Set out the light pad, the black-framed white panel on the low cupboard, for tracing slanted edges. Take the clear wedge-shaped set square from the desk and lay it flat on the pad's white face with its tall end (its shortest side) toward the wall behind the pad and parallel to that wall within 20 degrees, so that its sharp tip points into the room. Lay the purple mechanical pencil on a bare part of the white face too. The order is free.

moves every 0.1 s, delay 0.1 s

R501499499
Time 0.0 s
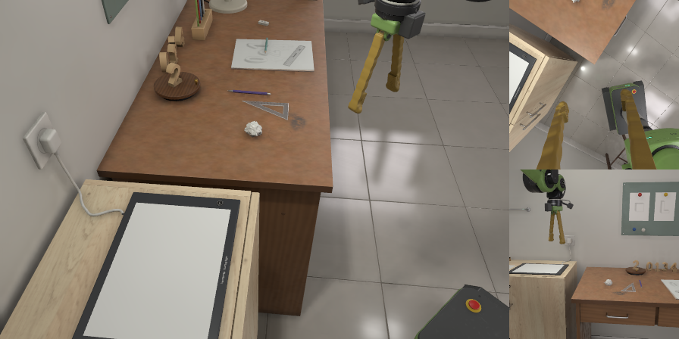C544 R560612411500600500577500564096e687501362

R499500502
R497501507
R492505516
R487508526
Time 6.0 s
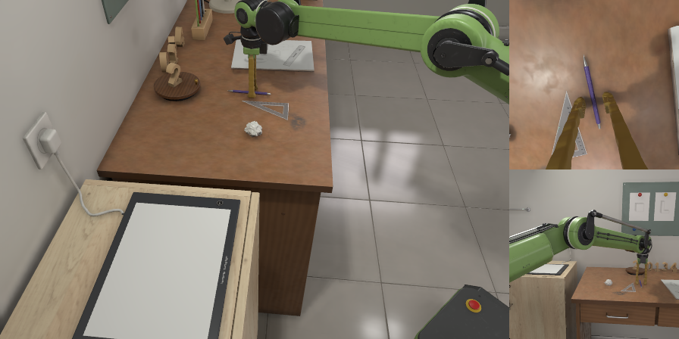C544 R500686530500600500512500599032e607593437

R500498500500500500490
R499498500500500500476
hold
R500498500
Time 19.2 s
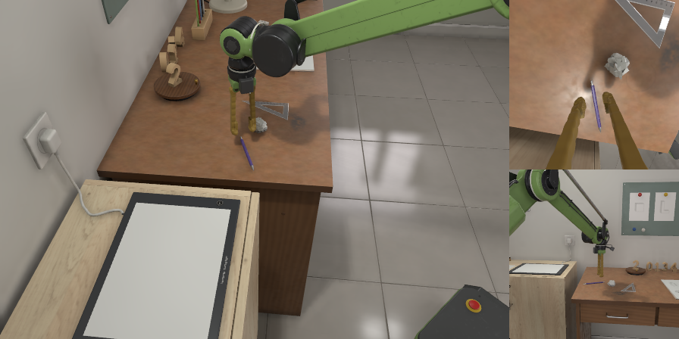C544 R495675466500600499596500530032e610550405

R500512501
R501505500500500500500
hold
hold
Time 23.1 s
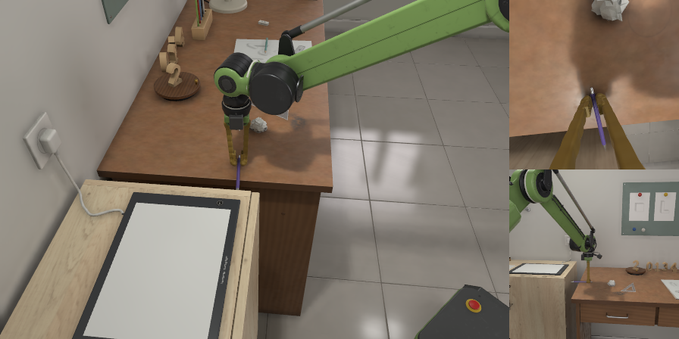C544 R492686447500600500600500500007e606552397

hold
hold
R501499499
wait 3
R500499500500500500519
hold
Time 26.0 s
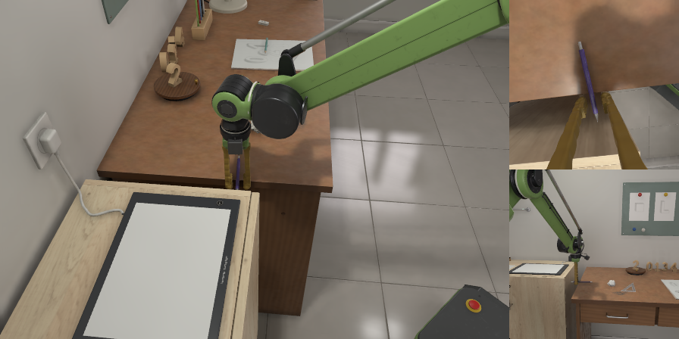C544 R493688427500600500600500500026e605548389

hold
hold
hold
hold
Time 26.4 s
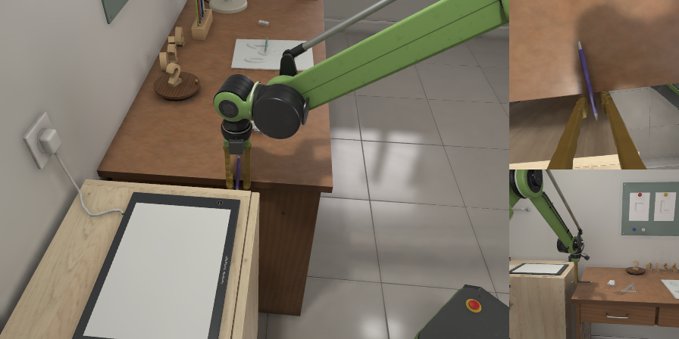C544 R493688427499600500600501500020e606548389

hold
hold
hold
hold
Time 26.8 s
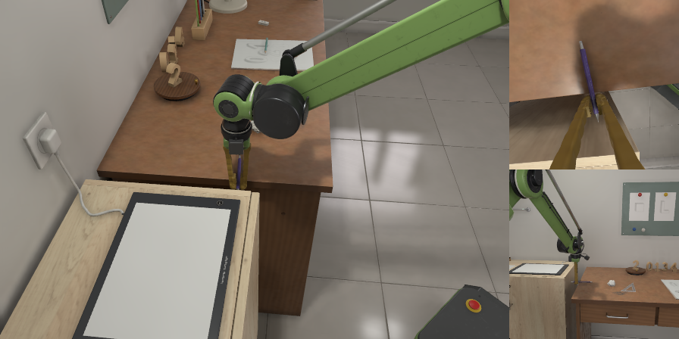C544 R493688427499600500600501500004e606548389

hold
R500493500
R500485500500499500500
R501473499500495500500
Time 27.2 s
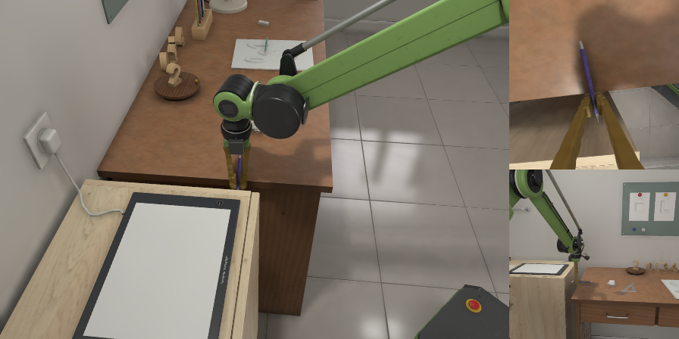C544 R493687427499600500600501500004e606547389

R500465498500489500500
R499459495499479500500
R497459491499471500500
R494462485499467499500
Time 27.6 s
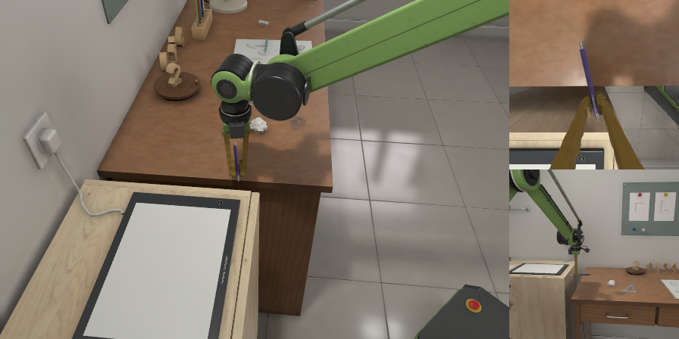C544 R492674427500600499599500516004e610542387

R491467478499467499500
R488475473499467499500
R486481468499466500500
R483488464499466499500
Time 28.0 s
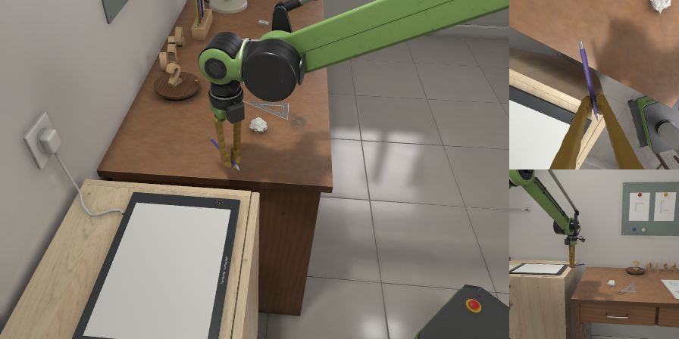C544 R489660419502600498580500560004e612538383

R483493463499466499500
R483498463499466499500
R484500462499467499500
R483504463499471499500
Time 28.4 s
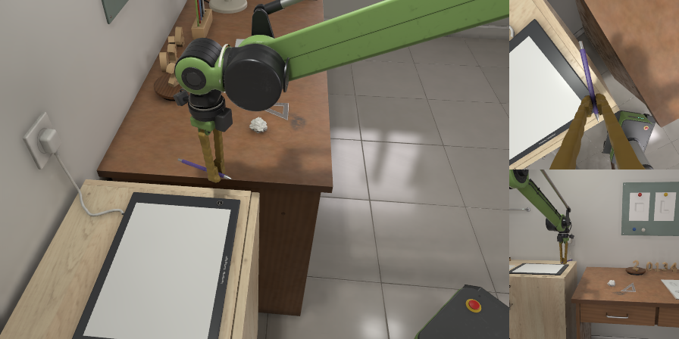C544 R482657404504600498542500591004e609540376

R484509465499477499500
R488515473500486500500
R492518482
R496515491
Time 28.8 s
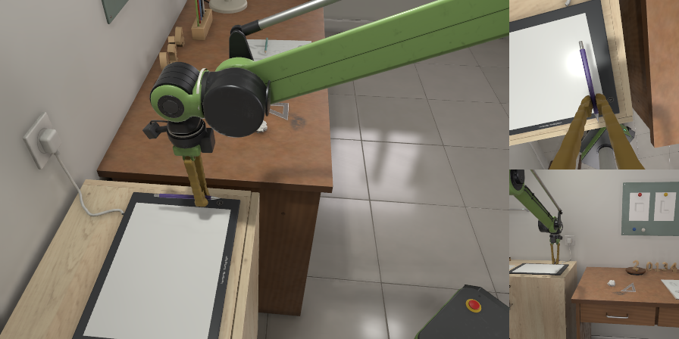C544 R475661390506600500509500600004e603546371

R498511495
hold
hold
R501499500
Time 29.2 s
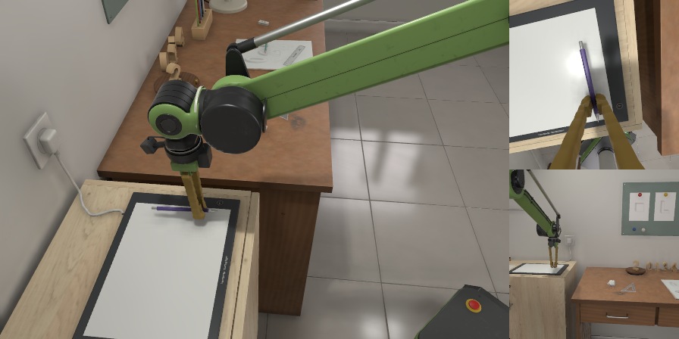C544 R474666388506600500509500600004e601548370

hold
hold
hold
R501501499
R501504499
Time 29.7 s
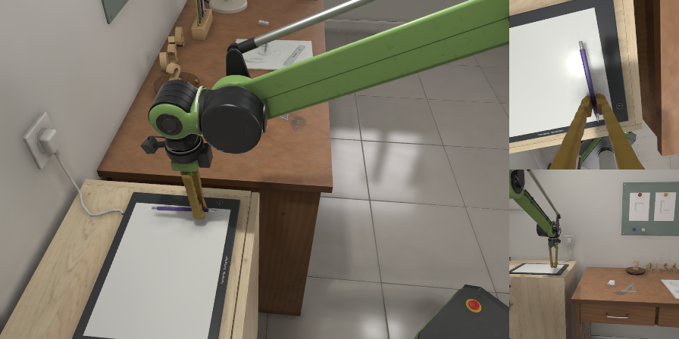C544 R474666388506600500509500600004e601548370

R500507499
R500508499
R500507499
R501505499
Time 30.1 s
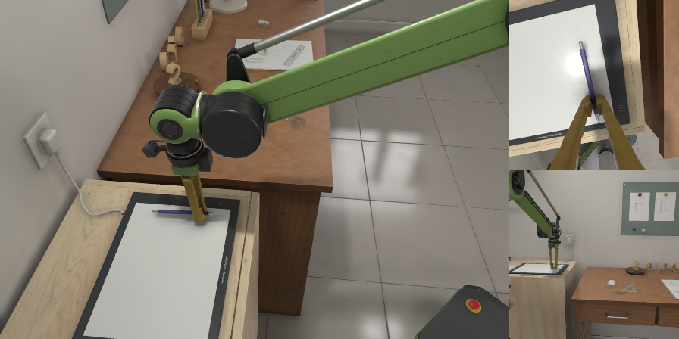C544 R474669388506600500509500600004e600549370

R501503500
R500502500
hold
hold
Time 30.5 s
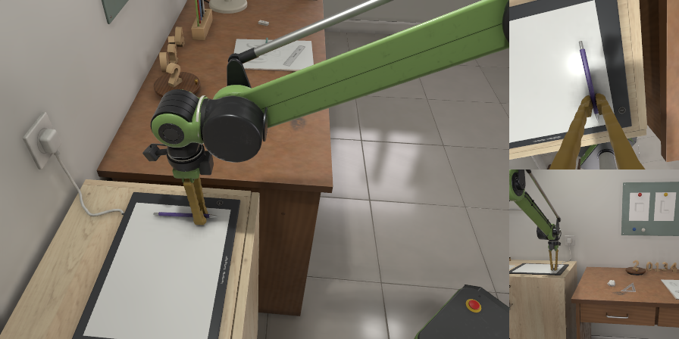C544 R474671388506600500509500600004e599550370

R500500499500500500522
R500499499
hold
hold
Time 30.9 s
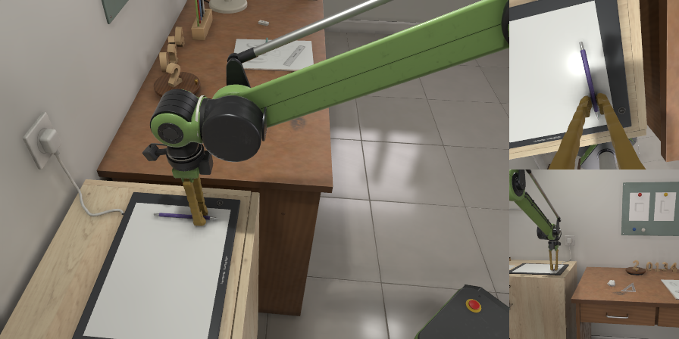C544 R474671388506600499509500600014e599550370

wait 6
R501500499
hold
hold
R501494500
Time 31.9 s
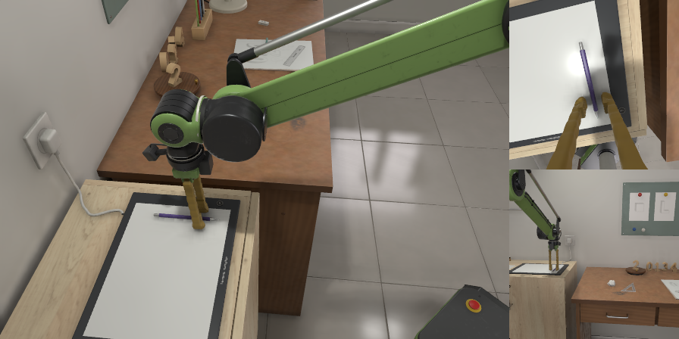C544 R474671388506600499509500600028e599550370

R501487501
R505477508
R508470518500499500500
R515472532500498500500
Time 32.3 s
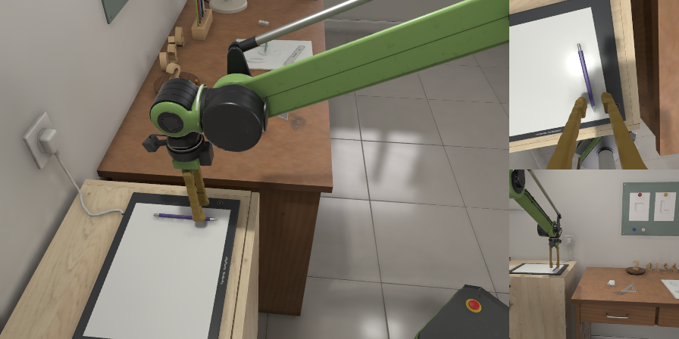C544 R475665390506600499509500600028e601548371

R519479542500497501500
R522488549500496501500
R523493551500496501500
R522498550501496500500
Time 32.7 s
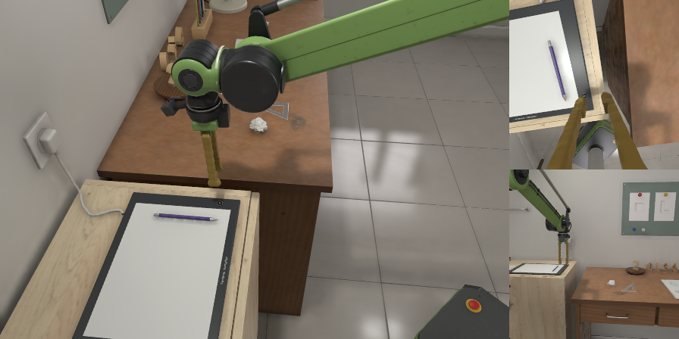C544 R483657408505600499504501600028e608541377

R523499551501496500518
R522499551501496501500
R522499552501495501500
R523498552501495501500
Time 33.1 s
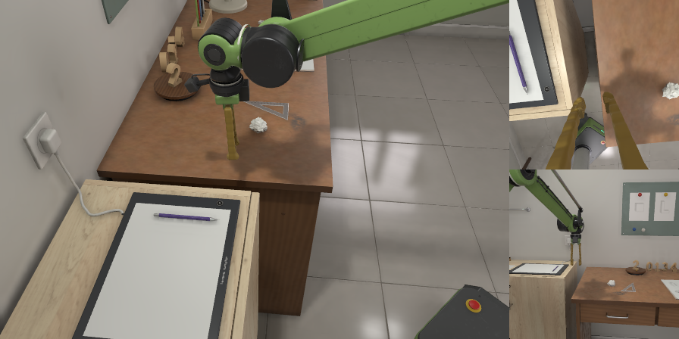C544 R492657430504600500498500600037e613538385

R523499551500496500500
R523499551500496500500
R522499550501496501500
R523498551501496501500
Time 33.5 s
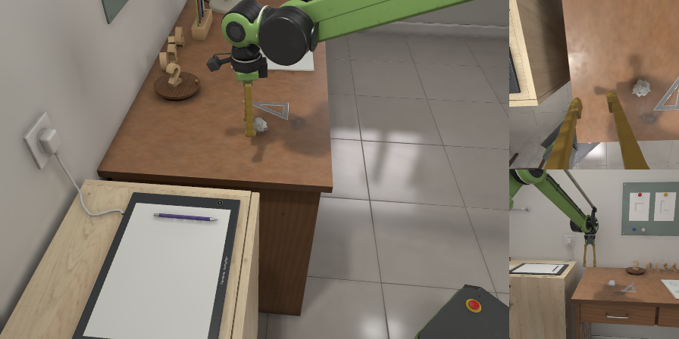C544 R501658452503600499491501600046e618537394

R522498550501496501500
R522499551501496501500
R523499551501496500500
R523500551501495500500
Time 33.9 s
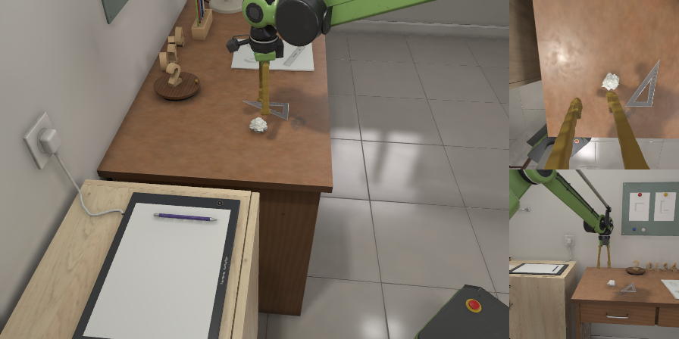C544 R510657473501600500486500599046e622537403

R522502550500495501500
R523506550500496501500
R522512548501497501500
R518520541501497500500
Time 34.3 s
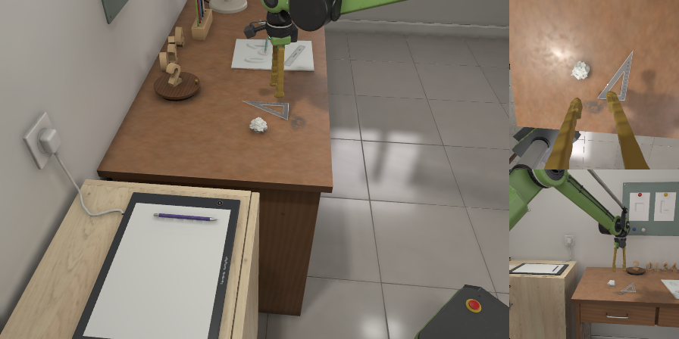C544 R519660495500600499480501598046e625541413

R515526533501498500500
R509529521
R505526509
R502518503
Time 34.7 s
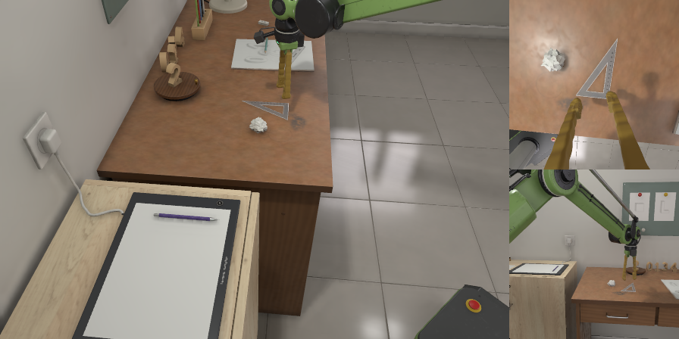C544 R524671507500600500477500597046e624547421

R501511501
R500504500
hold
hold
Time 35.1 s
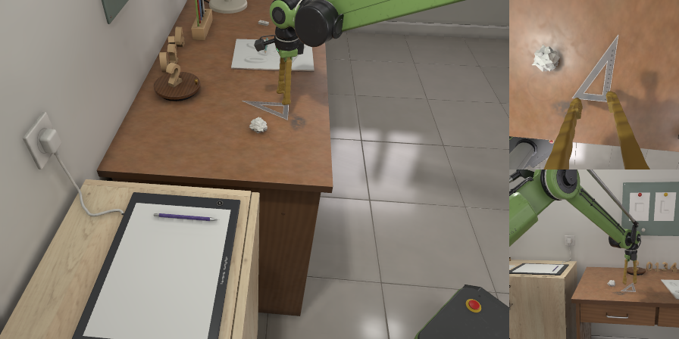C544 R524675507500600500477500597046e623550423

hold
hold
hold
R501498500
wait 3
R500502499
R500506499
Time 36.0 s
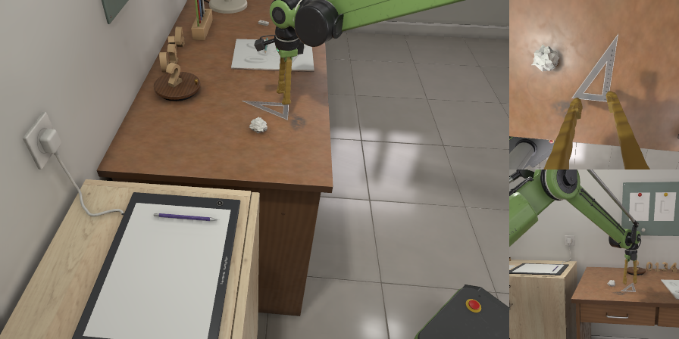C544 R524675507500600500477500597046e623550423

R500512499
R501516499
R501516498
R500514499
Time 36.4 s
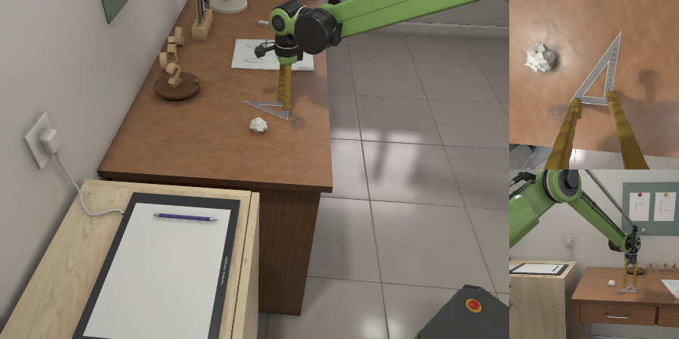C544 R524681507500600500477500597046e622552424

R500510499
R500506500
R501503499
R500503499
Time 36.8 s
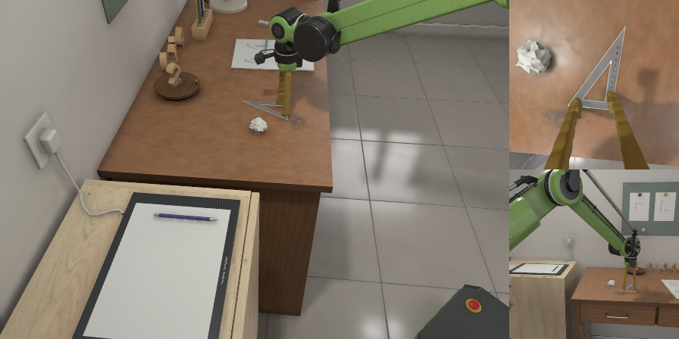C544 R524685507500600500477500597046e620554425

hold
R500503500
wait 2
R500504500500502500500
R500505500500506500500
R500505500500512500500
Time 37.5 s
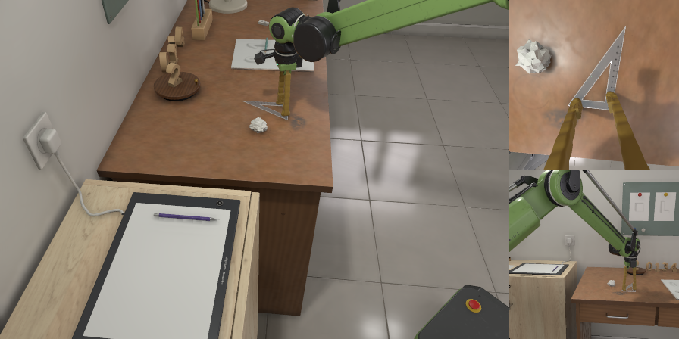C544 R524685507500600500478500598045e620555425

R500505501500517500500
R499505501500522500500
R499505501500526500500
R499505501501527500500
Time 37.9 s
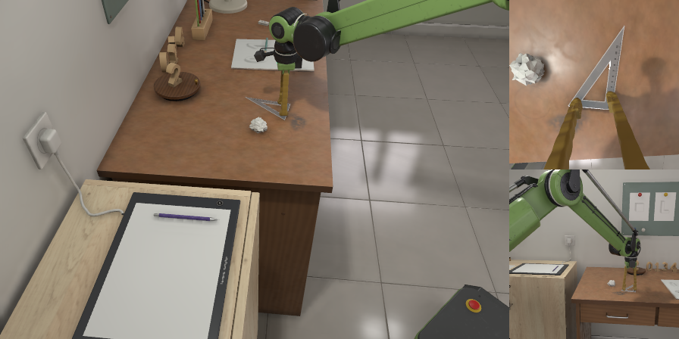C544 R524685507500600500500500600046e620555426

R500505501501527500500
R499506501500527500500
R499506501500527500500
R500505501500528500500
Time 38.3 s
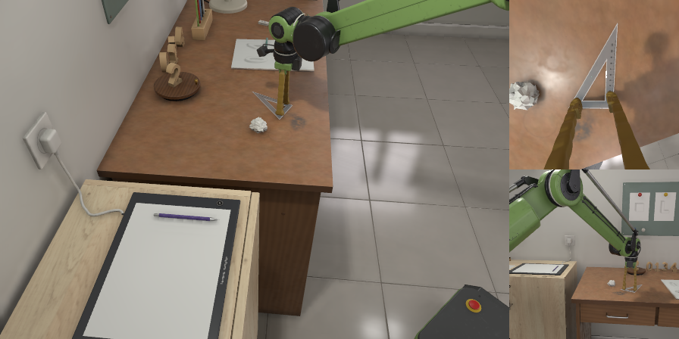C544 R524685508500600500536500593046e620556426

R500505501500528500500
R501505501500527500500
R501505500500527500500
R501505500500527500500
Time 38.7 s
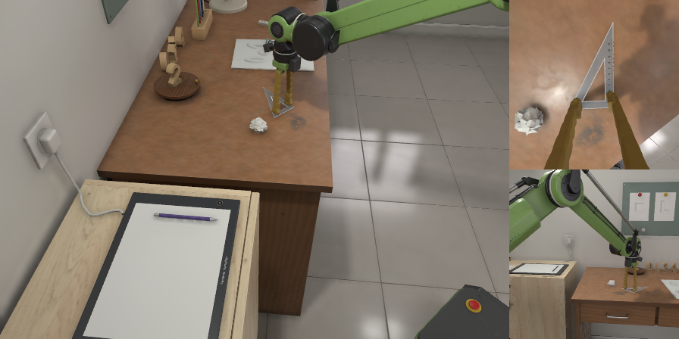C544 R524685508500600500568500574046e620556426

R502506501500527500500
R502505501500527500500
R503505501500528500500
R504505501500528500500
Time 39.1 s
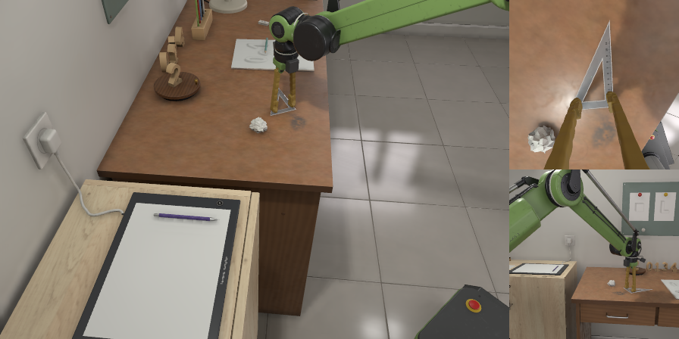C544 R524685508500600500590500544046e620556426

R504505501500528500500
R505505501500527500500
R506505501500527500500
R507505502500527500500
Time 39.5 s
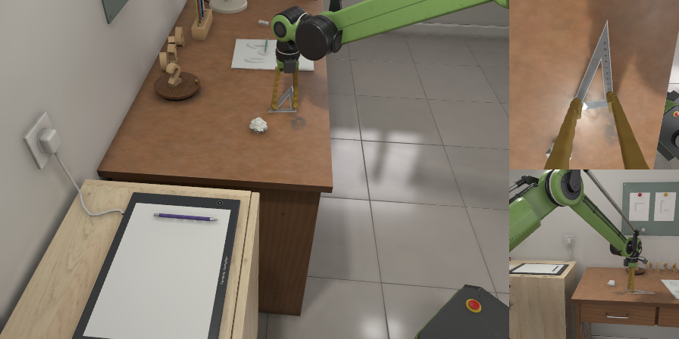C544 R526685509500600500600500507046e621555426

R507505502500527500500
R508505501500527500500
R509505501500527500500
R510505501500527500500
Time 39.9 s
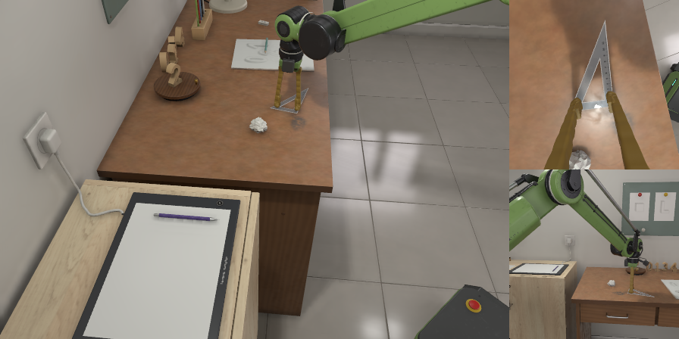C544 R528685510500600500595500470045e622554426

R510505501500527500500
R512505501500527500500
R513505502500527500500
R515505502500527500500
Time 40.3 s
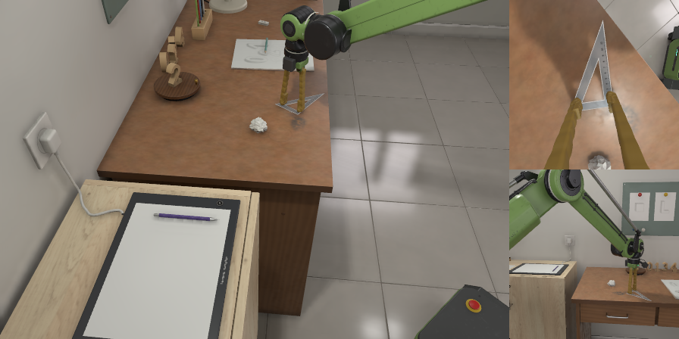C544 R532685510499600500578500437045e624552426

R515505501500526500500
R516505501500527499500
R516506501500526499500
R517506501500524500500
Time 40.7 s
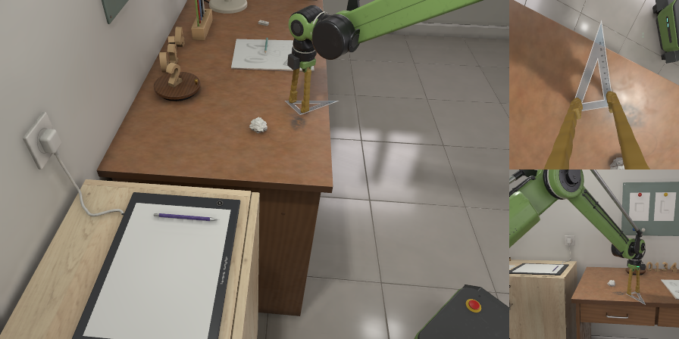C544 R537685511499600500549500413046e627549427

R516506500500521500500
R512505500500515499500
R509505500500510499500
hold
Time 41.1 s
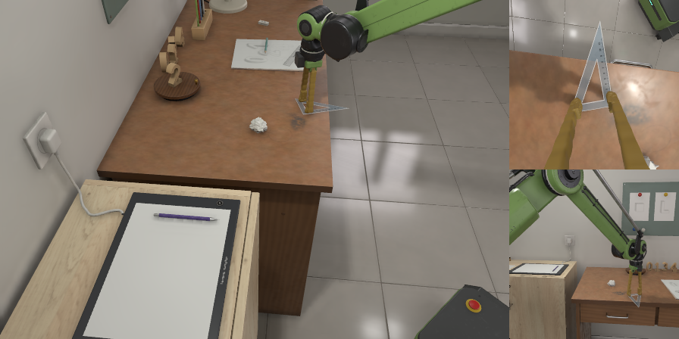C544 R543685511499600500523500403046e629547426

hold
hold
R502502500
R502498500500499500500
R502491500500493500500
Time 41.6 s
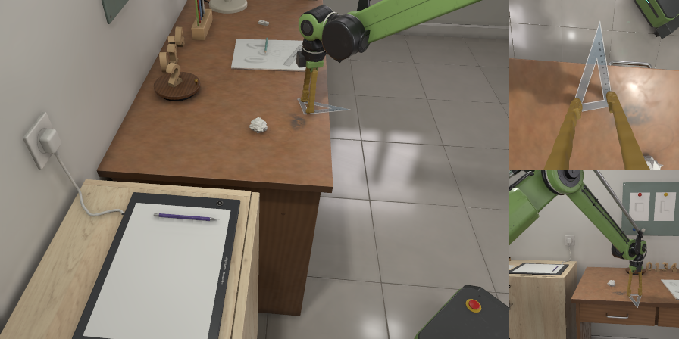C544 R543685511499600500519500402046e630546426

R502486500500484500500
R504486499500475499500
R507490499500469500500
R508494499500466500500
